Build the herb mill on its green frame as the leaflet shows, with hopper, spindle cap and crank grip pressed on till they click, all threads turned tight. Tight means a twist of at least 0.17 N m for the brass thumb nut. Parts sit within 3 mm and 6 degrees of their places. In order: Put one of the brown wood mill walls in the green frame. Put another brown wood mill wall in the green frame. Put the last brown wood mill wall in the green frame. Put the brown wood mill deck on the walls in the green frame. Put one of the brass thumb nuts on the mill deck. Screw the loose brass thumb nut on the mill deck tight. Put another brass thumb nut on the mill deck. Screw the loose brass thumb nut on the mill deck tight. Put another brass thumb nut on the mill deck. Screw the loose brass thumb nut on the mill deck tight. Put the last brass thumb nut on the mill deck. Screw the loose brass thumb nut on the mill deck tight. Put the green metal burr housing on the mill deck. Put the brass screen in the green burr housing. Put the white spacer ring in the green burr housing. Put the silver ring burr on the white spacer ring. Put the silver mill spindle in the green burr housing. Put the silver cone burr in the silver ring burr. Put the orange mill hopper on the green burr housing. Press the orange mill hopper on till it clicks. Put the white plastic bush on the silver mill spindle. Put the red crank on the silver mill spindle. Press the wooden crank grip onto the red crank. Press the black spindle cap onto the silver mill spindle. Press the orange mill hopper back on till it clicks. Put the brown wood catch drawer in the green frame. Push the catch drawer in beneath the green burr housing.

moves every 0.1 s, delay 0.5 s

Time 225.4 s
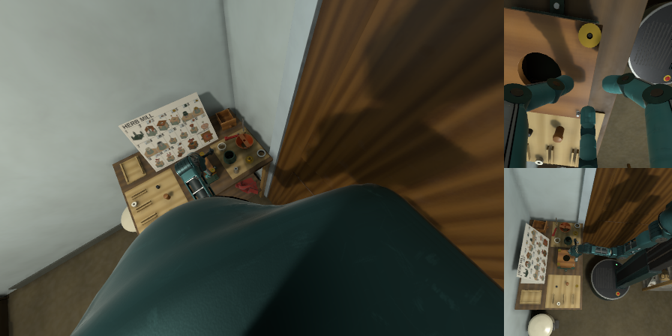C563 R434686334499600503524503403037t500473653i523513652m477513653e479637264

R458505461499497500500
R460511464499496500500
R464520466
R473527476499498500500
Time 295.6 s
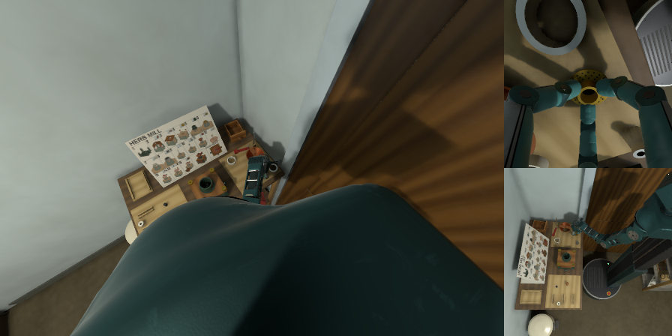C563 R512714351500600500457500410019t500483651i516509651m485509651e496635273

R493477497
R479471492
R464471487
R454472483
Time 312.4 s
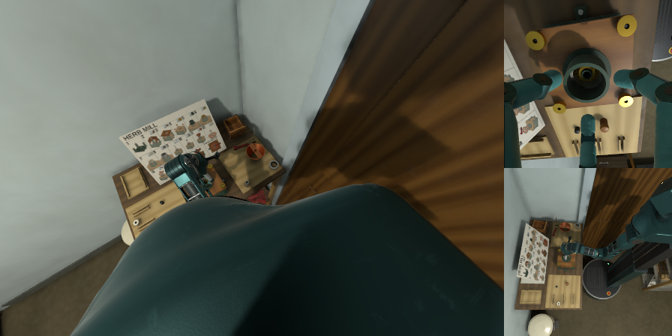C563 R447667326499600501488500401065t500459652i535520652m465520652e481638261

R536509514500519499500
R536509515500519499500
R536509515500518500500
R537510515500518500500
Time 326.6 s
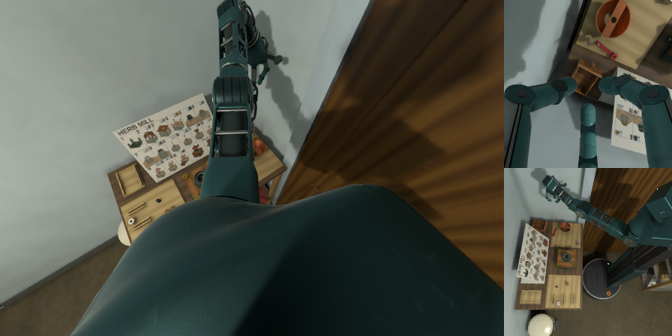C563 R501608402500600500412500453030t500477653i520512652m480511653e489564329

R500516500e500516501
R500517500e500517500
R500517499e500518501
R499516500e500517500
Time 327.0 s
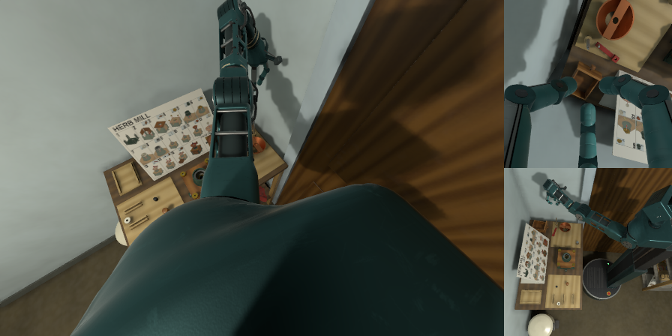C563 R501608402500600500412500453030t500477653i520512652m480511653e489565329

R499519500e500519500
R500519500e501519501
R500520500e501520500
R500520500e500520501
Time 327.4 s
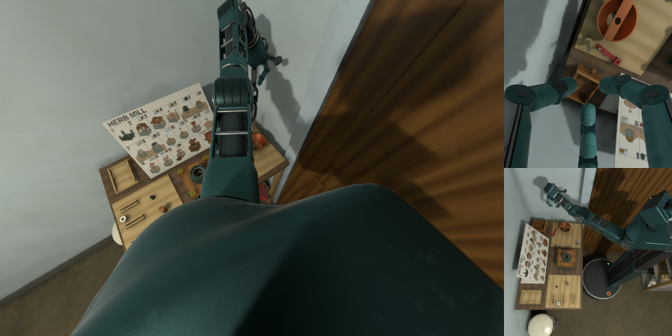C563 R502608402500600500412500453030t500477653i520512652m480511653e489565329

R500521500e500521500
R500521500e500521500
R500520500e500520500
R500520499e500520501
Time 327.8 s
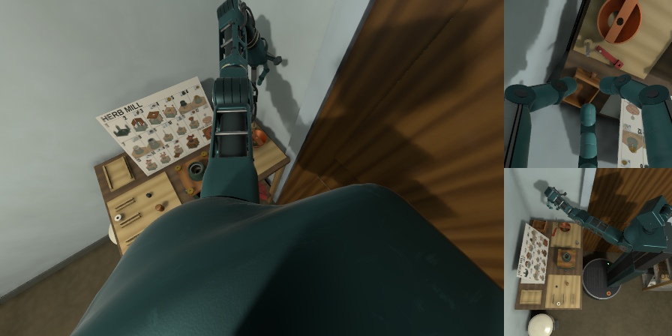C563 R501608402500600500412500453030t500477653i520512652m480511653e489564329

R500517499e500517501
R500514500e501514501
R500516500e500517501
R500519500e500519500
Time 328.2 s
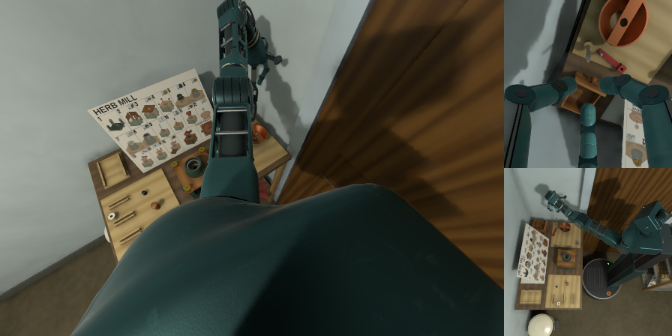C563 R501608402500600500412500453030t500477653i520512652m480511653e489565329

R500517500e500517500
R500515500e500515501
R500515500e500516500
R500513500e500515501
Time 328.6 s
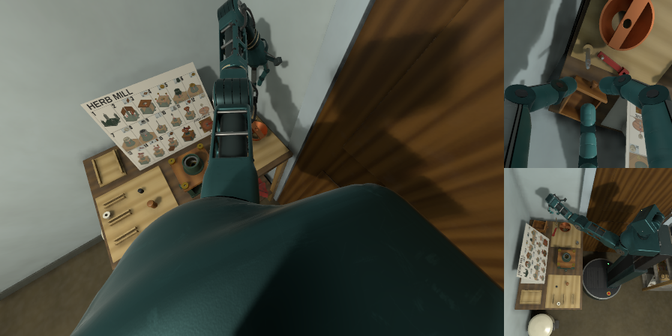C563 R501608402500600500412500453030t500477653i520512652m480511653e489565329

R500509500
hold
hold
hold
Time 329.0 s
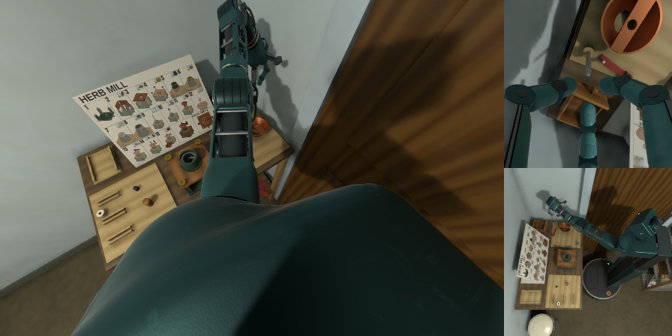C563 R501608402500600500412500453030t500477653i520512652m480511653e489564329

hold
hold
R500509499
R501518499
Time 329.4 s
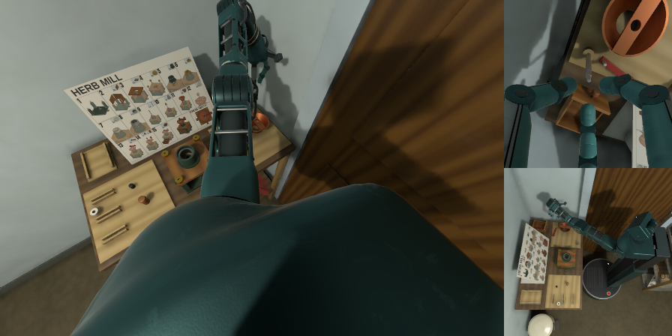C563 R502606402500600500412500453030t500477653i520512652m480511653e489563329

R501524499499501500500
R501523500
R501523499
R500522499
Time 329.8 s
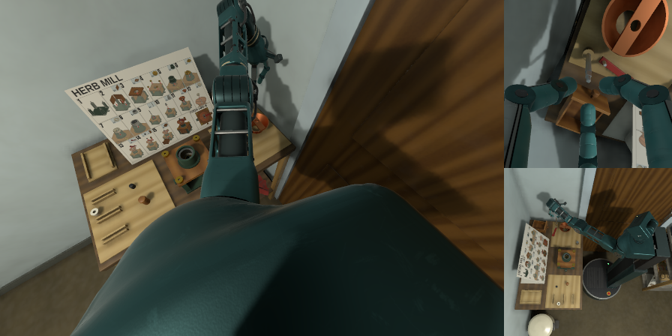C563 R502607402500600500412500453030t500477653i520512652m480511653e489564329

R500518500
R500514500
R500508500
hold
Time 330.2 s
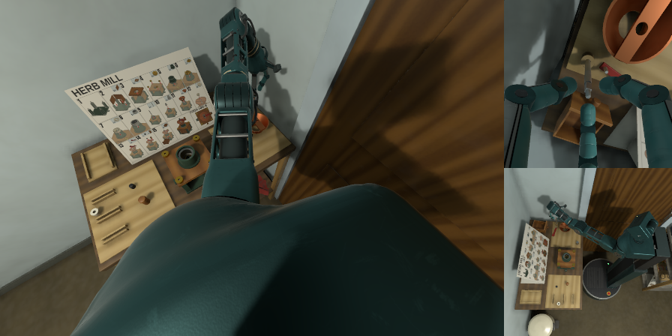C563 R502616401500600499411500454030t500477653i520512652m480511653e489567329

hold
hold
Rt500503500i498499500m503498500
Rt500506500i496498500m505497500
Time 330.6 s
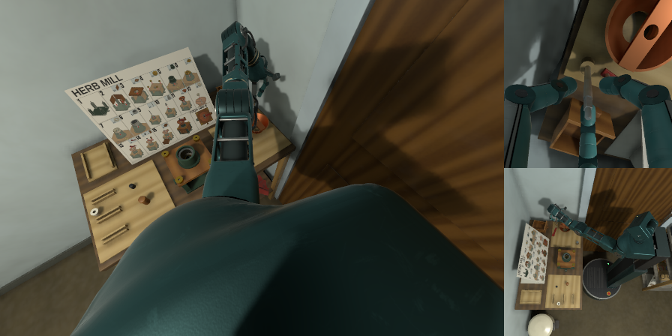C563 R502623401500600499411500454030t500477653i520512652m480511653e489571328

hold
Rt500506500i496498500m505497500
Rt500505500i496498500m505497500
Rt500505500i496498500m505497500
Rt500506500i496498500m505497500
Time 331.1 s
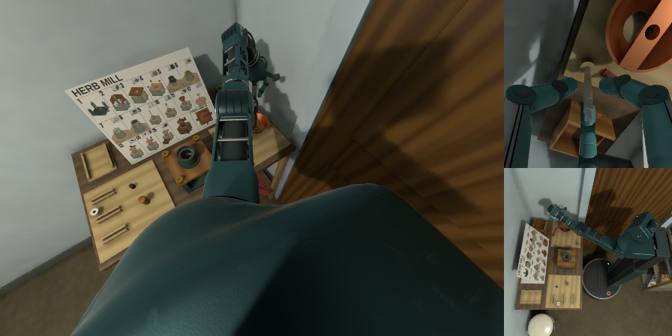C563 R502623401500600499411500454025t500480653i519511652m483510653e489571328

Rt500506500i496498500m505497500
Rt500506500i496498500m505497500
Rt500505497i494497497m507496496
Rt500512492i484491490m516491488
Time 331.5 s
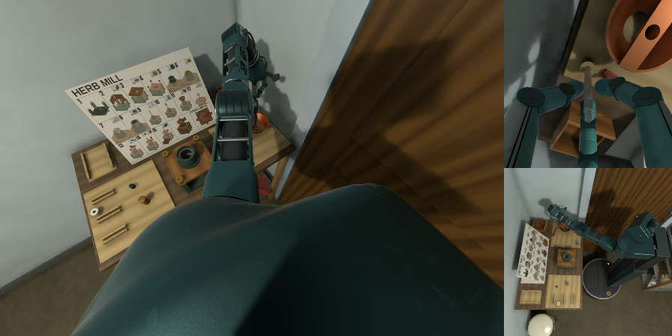C563 R502623401500600499411500454014t500486653i515509652m488507653e489571328

Rt500519487i475486482m525486480
Rt500520486i474485480m526485479
Rt500519488m525486481
hold
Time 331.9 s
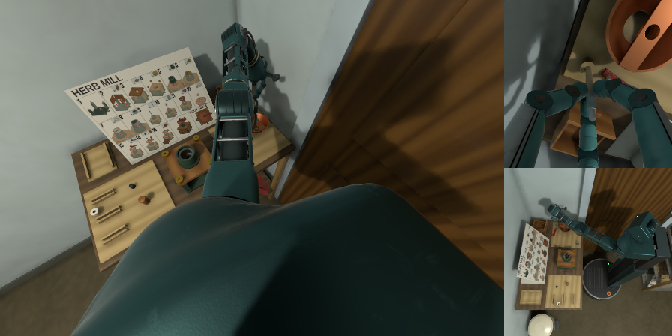C563 R502623401500600500411500454006t500491654i512507653m491505654e489571328

Ri475486482
hold
hold
R500497500
R500493500e500496500
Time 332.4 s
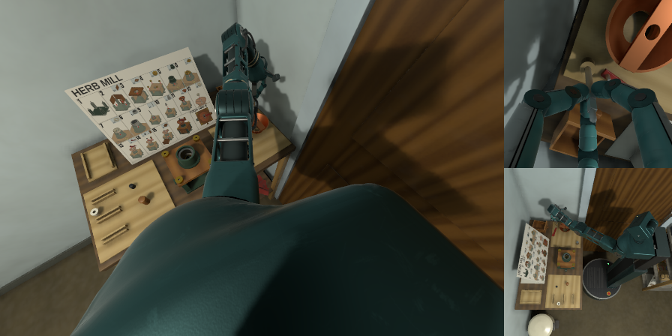C563 R502623401500600499411500454003t500492651i511507652m493504652e489571328

R500489500e500491500
R500484499e500485500
R500480499e500480500
R500476499i475485481m525487481e500477500
R500473500e500476500
R500473500e500477500
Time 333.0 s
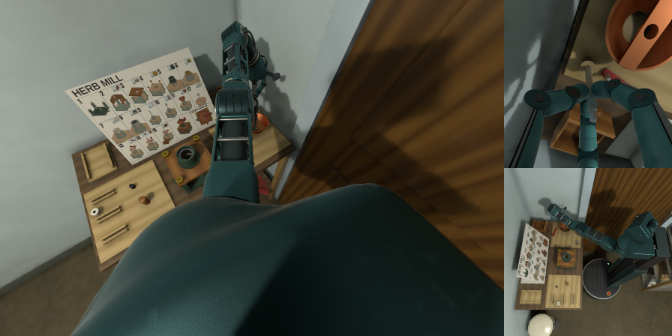C563 R502622401500600499411500454003t500492651i511507652m493504652e489571328

R500475500e500477500
R500478500e500478500
R500479500m525487481e500479500
R500481499m525487481e500481500
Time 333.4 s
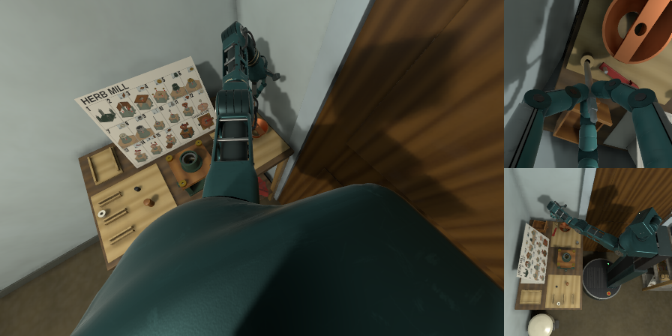C563 R502622401500600499411500454003t500492651i511507652m493504652e489573328

R500479500m525487481e500479500
R500481500m525487481e500480500
R500480500i474485480m525487481e500481500
R499481499m525488481e500481500
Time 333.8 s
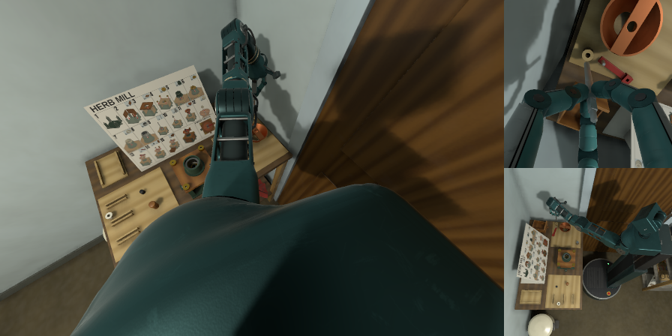C563 R502620401500600499411500454003t500492651i511507652m493504652e489571328

R499478500m525488481e500478500
R500479500t501518489m525488481e500479500
R500480500m525488481e500480500
R500481499m525488481e500481500
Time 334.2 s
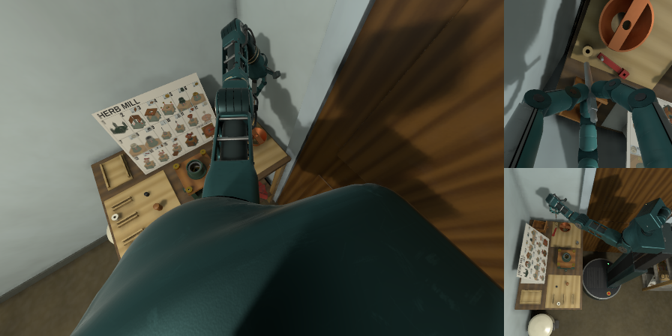C563 R502620401500600499411500454003t500492651i511507652m493504652e489571328

R500478500m525488481e500478500
R500478500t501518489m525488481e500479500
R500479500t501518489m525488481e500480500
R500481499t501518489m525488481e500481500
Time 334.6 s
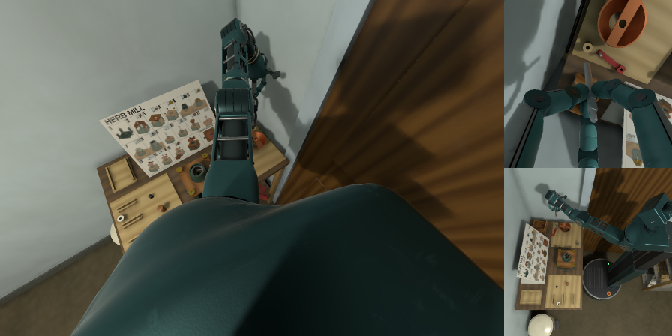C563 R502620401500600500411500454003t500492651i511507652m493504652e489571328

R500478500t501518489m525488481e500478500
R500479500t501518489m525488481e500479500
R500479500t501518489m525488481e500480500
R500481499t501518489m525488481e500481500
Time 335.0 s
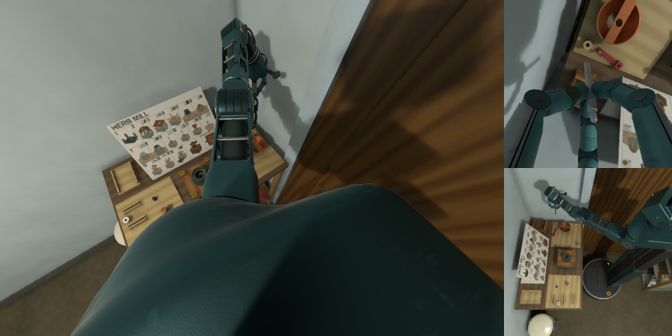C563 R502620401500600499411500454003t500492651i511507652m493504652e489571328

R500479500t501518489m525488481e500479500
R500480500t501518489m525489481e500480500
R500481500t501518489m525489481e500481500
R500481499t501518489m525489481e500481500
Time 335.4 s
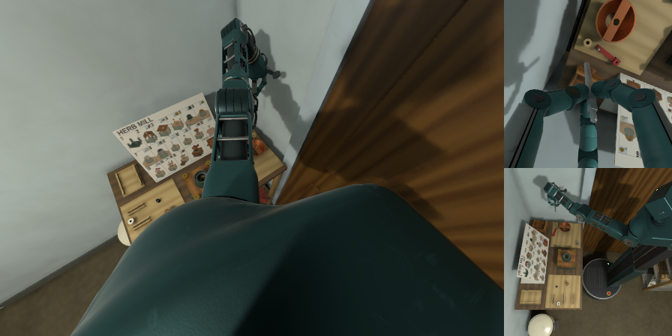C563 R502620401500600500411500454003t500492651i511507652m493504652e489571328

R500482500t501518490m525489482e500480500
R500484500t501518490m525489482e500481500
R500488500t501518489i474485479m525489481e500485500
R500492500t501518489m525489482e500491499
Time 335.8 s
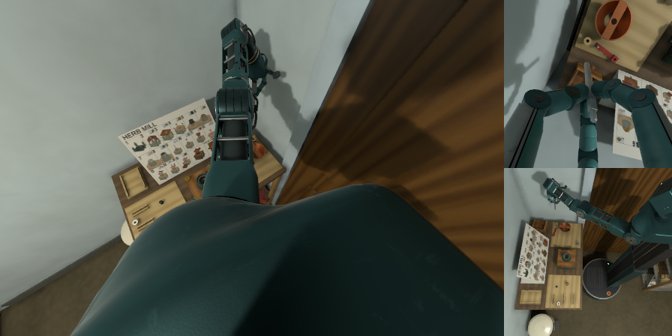C563 R502620401500600499411500454003t500492651i511507652m493504652e489571328

Rt501518489m525489482
Rt501518489m525489482
Rt501518489m525489482
Rt501518489m525489482
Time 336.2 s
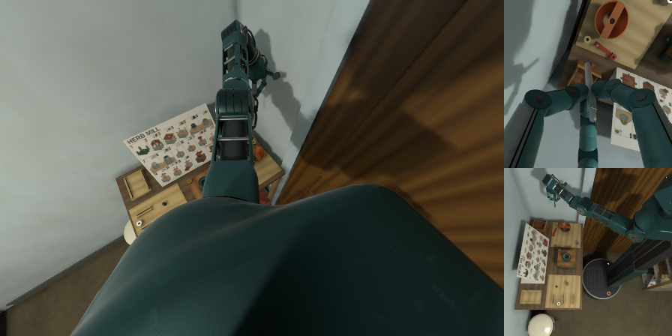C563 R502622401500600499411500454003t500492652i511507652m493504652e489572328

Rt501518489m525489482
R497500497500498500500t501518489m525489482
R492502490500495500500t501518489m525489482
R486507482500490500500t501518489m525490482
R480510473500486499500t501518489m525490482
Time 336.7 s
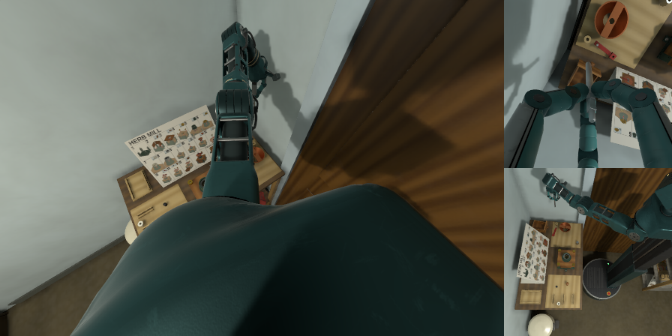C563 R502622401500600499411500454003t500492652i511507652m493504652e489571328

R475513467500483500500t501518489m525490482
R472514464500481500500t501518489m525490482
R472515463499481500500t501518489m525490482
R471515464499480500500t501518489m525490482
